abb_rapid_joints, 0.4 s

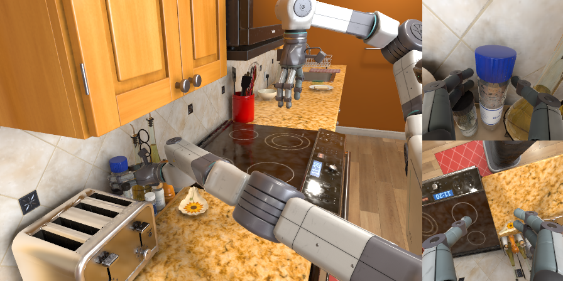R joints -2 134 39 96 -43 103 133, 419 -239 393, 0 0 -100, 20 98 0, 74, tips 0 -46 146, 12 45 147, -12 45 147. L joints 107 -17 -125 27 -134 40 -3, 907 -46 157, 98 3 -21, 3 -100 0, 65, tips 0 41 146, 12 -41 146, -12 -41 146. Torso joints 224. Camera 282 602 610, 39 -84 -38, -91 -41 -4
T_ROB_R: MoveAbsJ [-2.3,133.6,39.5,95.6,-42.9,103.0,133.0], vmax, fine, tool0;
T_ROB_R: g_MoveTo 73.9;
T_ROB_R: Set_thumb [0.0,-46.3,145.8];
T_ROB_R: Set_index [11.5,44.7,146.6];
T_ROB_R: Set_middle [-11.5,44.7,146.6];
T_ROB_L: MoveAbsJ [107.3,-16.6,-124.6,26.5,-134.1,39.6,-2.7], vmax, fine, tool0;
T_ROB_L: g_MoveTo 64.9;
T_ROB_L: Set_thumb [0.0,41.2,145.7];
T_ROB_L: Set_index [11.5,-40.8,146.2];
T_ROB_L: Set_middle [-11.5,-40.8,146.2];
Set_torso [224.1];

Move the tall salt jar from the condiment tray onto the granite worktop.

T_ROB_R: g_MoveTo 74.6;
T_ROB_R: Set_thumb [0.0,-46.0,145.9];
T_ROB_R: Set_index [11.5,44.7,146.8];
T_ROB_R: Set_middle [-11.5,44.7,146.8];
T_ROB_L: MoveAbsJ [107.4,-16.6,-124.6,26.7,-134.1,39.7,-2.6], vmax, fine, tool0;
T_ROB_L: g_MoveTo 49.1;
T_ROB_L: Set_thumb [0.0,32.7,145.1];
T_ROB_L: Set_index [11.5,-32.5,146.3];
T_ROB_L: Set_middle [-11.5,-32.5,146.3];
